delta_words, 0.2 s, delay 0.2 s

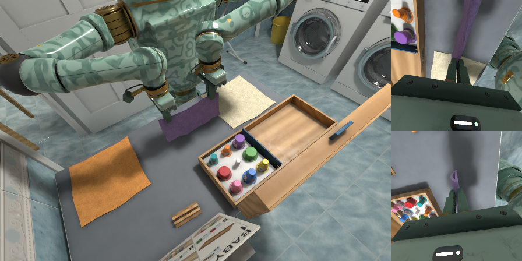R -138 465 396, 1 100 -1, -56 1 83, 7. L 17 465 494, 1 100 0, -57 1 82, 5. Base. Camera 1422, -7 81 58, 100 8 0

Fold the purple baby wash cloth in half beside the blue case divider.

R right 1 tipaway 0 open 1 L right 1 tipaway 0 close 2 B491589500
